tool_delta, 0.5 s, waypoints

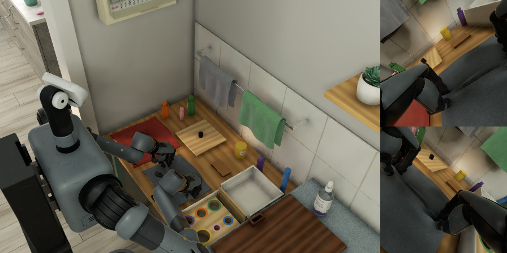R -3 1335 974, 0 100 2, 69 -2 72, 5, tips 16 31 124, 24 52 125, 6 51 125, -13 48 121. L -99 1337 1133, 2 100 -1, -81 2 -59, 6, tips 16 -24 123, 23 -45 123, 6 -47 123, -13 -47 121. Base. Camera 1354, 0 70 72, 100 0 0

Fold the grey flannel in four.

R500496483508502500495t504531488i499481492m500490495r500500501 L498504482492500499494t503472492i499512494m500507498r499500500 B500500501
